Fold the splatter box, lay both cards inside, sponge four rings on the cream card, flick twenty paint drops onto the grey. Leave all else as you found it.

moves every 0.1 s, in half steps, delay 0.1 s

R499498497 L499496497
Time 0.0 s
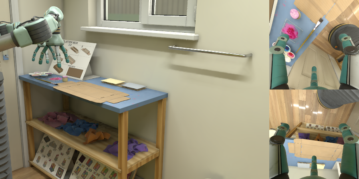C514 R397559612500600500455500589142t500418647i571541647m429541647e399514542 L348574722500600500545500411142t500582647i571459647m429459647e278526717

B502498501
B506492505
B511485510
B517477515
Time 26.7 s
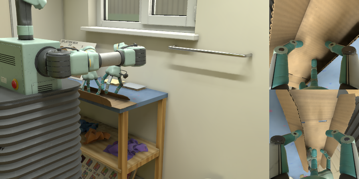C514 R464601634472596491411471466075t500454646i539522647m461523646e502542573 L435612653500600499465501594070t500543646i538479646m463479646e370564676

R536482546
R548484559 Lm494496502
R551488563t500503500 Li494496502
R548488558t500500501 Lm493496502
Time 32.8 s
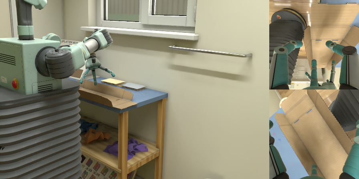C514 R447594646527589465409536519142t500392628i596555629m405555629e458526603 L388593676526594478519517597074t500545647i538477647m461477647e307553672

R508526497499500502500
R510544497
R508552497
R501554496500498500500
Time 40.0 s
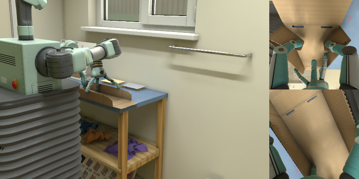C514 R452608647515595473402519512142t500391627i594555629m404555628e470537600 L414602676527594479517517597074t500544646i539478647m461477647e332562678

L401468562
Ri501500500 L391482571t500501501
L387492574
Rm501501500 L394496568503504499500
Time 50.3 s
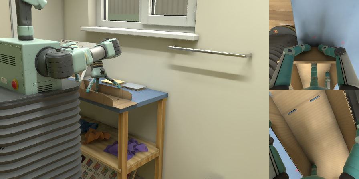C514 R453608648516595474402519509142t500391627i595555629m405555629e471537599 L405610683503600497517502599030t500520645i517491644m475486645e334556680

L495494502486500482500t500492497i491503497m513508495
L497494503488500487500t500493498i492502498m514508494
Rt500509506m502499501 L497494503491500490500t500492497i490504496m515509494
L497494503493500491500t500491497i489505495m516509493
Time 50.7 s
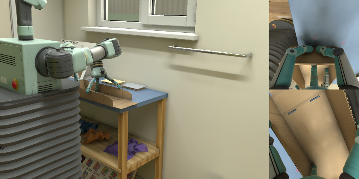C514 R453608648516595474402519509142t500391627i595555629m405555629e471537599 L404610684513599489517509598021t500515643i512494643m477487645e328559678

Rm501499501 L495496502493500491500t500491496i489505494m518511492
L495496502491500490500t500491496i489504494m520512490
L495496502493500491500t500491496i489503494m522513489
Rm501499501 Lt500490495i489503494m523514488
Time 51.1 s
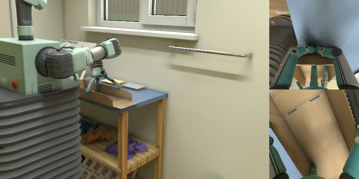C514 R453608648516595474402519509142t500391627i595555629m405555629e471537599 L404610684518597485518512598015t500511642i508499640m476486646e326560678

Lt500490495i488503494m525514487
Rm501499501 L498496499503500503500t500490495i488504493m526515486
L498496499507500509500t500489494i487504492m527516485
L501496498513500516500i486505491m528516484
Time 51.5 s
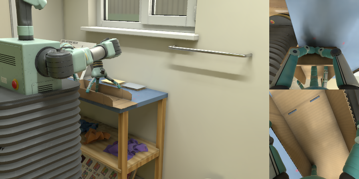C514 R453608648516595474402519509142t500391627i595555629m405555629e471537599 L404610684519597484518512598013t500509642i507499640m476486647e324560677

L501496498516500519500t500488493m529517483
Li485505490m530517483
Rt500508506i502501498 Lt500487492i484506489m530518482
Lt500486491i483506488m531518481
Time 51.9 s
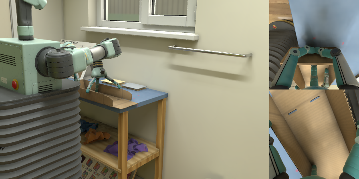C514 R453608648516595474402519509142t500391627i595555629m404555628e471537599 L404609684510599491517507598013t500509642i506500640m477486646e328558678

hold
Ri500500499 Lt500485490i482507486m533519479
Ri499500500 L497498501503500503500t500484490
L500500500506500507500t500489493i486504491m529517484
Ri502501498 L501500496511500511500t500501500i499497500m517510494
L504502495513500516500t500512503i511490505m506503499
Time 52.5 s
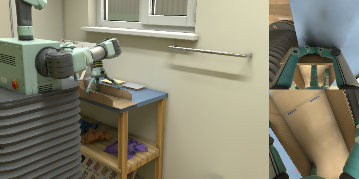C514 R453608648516595474402519509142t500391627i594554630m404555628e470537599 L404609684509599492517506598012t500509642i506500640m477486646e329558679

Rt500508507 L504502495515500517500t500513504i513489506m504502500
Ri502501498 L504504495511500515500t500513504i514488506
Lt500508502i510491504m505503500
Ri502501498 Lt500502500i504497501m506503500
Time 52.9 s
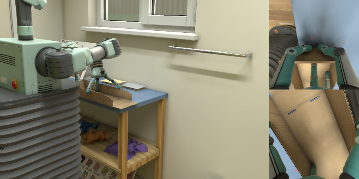C514 R453608648516595474402519509142t500390627i595555629m404555628e470537599 L404609684502600499517501599030t500522646i518490646m477487647e333556680

Rt500510507i502501498 Lt500499500i499500500m506504500
Rm502500501 Lm507504499
hold
Rt500510507i502501498 L497504501499498497500t500494500i495503500m504502499
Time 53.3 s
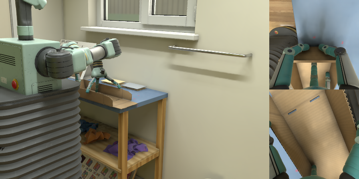C514 R453608648516595474402519509142t500390627i596555629m404555629e470537599 L405609683500600500517500599033t500524647i520488647m478487648e334555680

L494502504491498490500m502501499
L491502505485500483500t500494500i495503500
Ri500501500m501500501 L491500505484500481500t500499499i495503499
Rt500510507i499500500 L494500504487500484500i495503500m502502499
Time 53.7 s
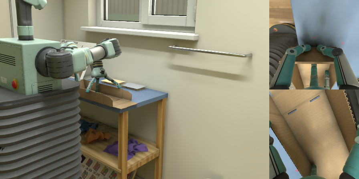C514 R453608648516595474402519509142t500391627i596555628m405555629e470537599 L404609684507600494517504598027t500518647i516491647m476486648e332557679

Ri499500501 L495498502490500487500t500502500i495503500m503502499
L495498502491500490500i496503500
L497498501493500491500i495503499
Li494503499
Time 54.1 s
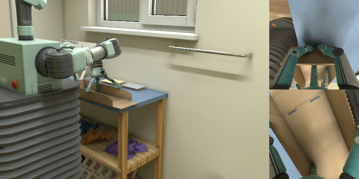C514 R453608648516595474402519509142t500391627i596556628m404556628e471537599 L404609684514598488518509598025t500519647i511494647m474485648e327559678

L500498500506500507500i495503500
L503498499512500513500i495503500
Ri499499500m503499502 L503498497512500513500t500497499i496502498m507504497
Lt500487494i484508489m520512491
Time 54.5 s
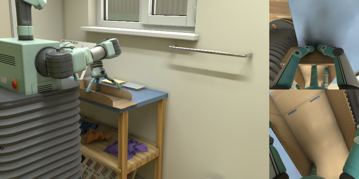C514 R453608648516595474402519509142t500391627i596556628m404556628e471537599 L403609684512599491518507598023t500519647i508497648m474485648e327558678

Lt500478488i474514478m531518482
Lt500477486i470515473m536521477
Ri502501498 Lt500483489i472513475
hold
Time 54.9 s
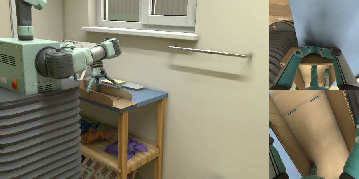C514 R453608648516595474402519509142t500391627i594554630m405555629e471537599 L404609684510599492517506598012t500509642i505500645m476487647e329558679

Ri503502497
L500498500501500503500t500485490i472512476m532518479
L503498499504500506500t500491496i482507486m523513487
L503498497508500512500t500504502i501497498m506503499
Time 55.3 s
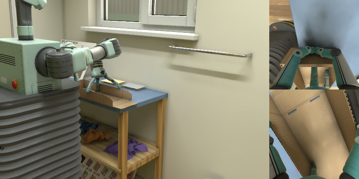C514 R453608648516595474402519509142t500391627i595555629m405555629e471537599 L403610684509599493517506598004t500509642i504500644m486493643e329558679

Ri502501498m501500501 L504498495512500513500t500511505i512490502m497498503
L504500495512500513500t500511504i513490502m496497503
L504500495509500510500t500509503i512490503
Li507495502
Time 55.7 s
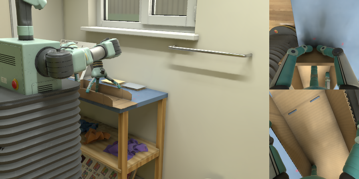C514 R453608648516595474402519509142t500391627i596555628m404556628e471537599 L404610684502600499517501599021t500519646i514492646m483490646e333556679

Ri501501499m502499502 Li502499501
hold
Ri500501500
Ri499499501 Lt500499500i499501500m501500500
Rm503499502 L500498500496500494500t500495500i495503500m504503500
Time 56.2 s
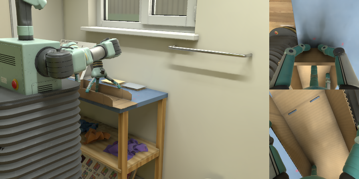C514 R453608648516595474402519509142t500391627i597556627m404556628e471537599 L404610684500600500517500599026t500521647i518489647m482489647e334555680

L497496501488500487500
L494496504484498481500t500495500i495503500m504503500
Rm502499502 L494496504484498481500t500495500i495503500m505503500
L497496503487500484500t500495500i495503500m501500500
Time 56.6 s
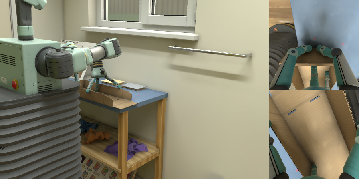C514 R453608648516595474402519509142t500391627i596555628m405555629e471537599 L404610684507600494517505598017t500516647i513492647m484491647e331557679

L499496502490500487500t500495500i495503500m501500499
L500498500495500496500t500495500i495503500
L501498498505500504500t500495500i494503500
L501498496507500509500t500494500i494503499
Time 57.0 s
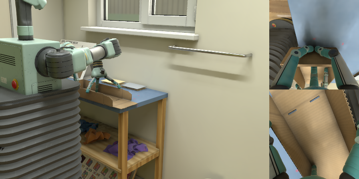C514 R453608648516595474402519509142t500391627i596555628m404555628e471537599 L403609685513598489517509598010t500510647i509495648m483490648e327559678

Lt500495497i492504495m510506495
L503498497503500503500t500486491i481510486m522513487
Lt500482487i476513480m527515482
Rt500510508 L501498498t500483489i478512482m525514484
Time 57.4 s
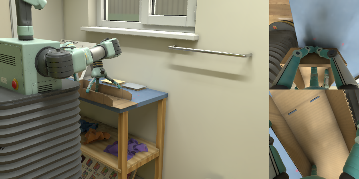C514 R453608648516595474402519509142t500391627i596555628m404555628e471537599 L403610684510599492517506598004t500507646i506497647m485492647e329558679

Li477513482
Rm503498503 L501492498t500488493i483509488m518510490
L501472498t500497498i495503497m505503498
L501448498t500501500i501500500m499500500
L498420499t500502500i502499500m498499500
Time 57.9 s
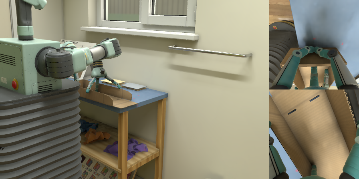C514 R453608648516595474402519509142t500390627i596555628m404555628e471537599 L403608684509599492517506598005t500507646i506497646m484491647e329557679

L498406499502500501500t500503500i503498500m498498499
L506418496503500503500t500505500i504497500m497498499
L516440491505500509500t500514500i513492500m490494499
Rt500511508 L533468483510500513500t500520500i518489500m485491500
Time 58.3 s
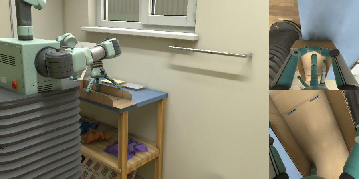C514 R453608648516595474402519509142t500390627i596555628m404555628e471537599 L403595684509599493517505598014t500512646i510495647m482489646e330550680

L540490479513500516500m489494500
L535514482510500513500m496498500
Rt500511508 L521530489507500509500m502501500
Rm503499503 L507540494
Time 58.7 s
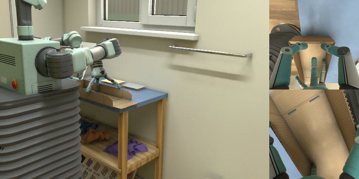C514 R453608648516595474402519509142t500391627i596555628m404555628e471537599 L409593682501600499517501599047t500530646i526485647m470483647e339546681

R501512492t500511508 L501538496
R501496492 L501526498t500501501
R501474492m504499503
R500444494t500511508 Li501500501
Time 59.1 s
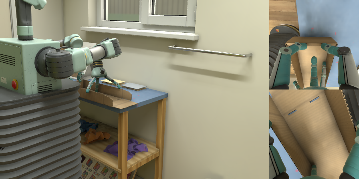C514 R453608647516595474402518509142t500392628i596555628m405555629e471537599 L409597682500600501516500599046t500530646i526484645m472484647e340548681

R500422496m500500499 Lt500502501i501500502
R501418498t500498499m497501498
R499432497t500491494 Lt500503501i502501502
R501458498t500490493
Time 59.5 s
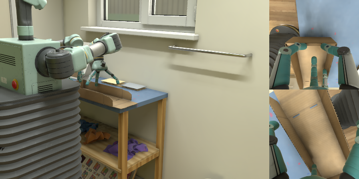C514 R453597647512595472402515509142t500399634i596555628m405555629e471530598 L409597682499600501516499599046t500530646i527484645m473484647e340548681

Lt500504502
Rt500497497 Li502500503
hold
Rm500500499 Lt500505502i503500503
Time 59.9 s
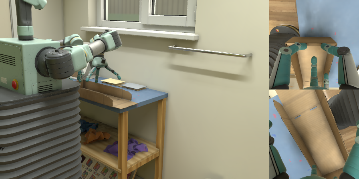C514 R453593647512595472402515509142t500391627i596555628m404555629e471527598 L409597682499600501516499599046t500530646i526484646m473484647e340548681

hold
Rm500500499
R500500500
R499500502 Lt500505502
Li504499503
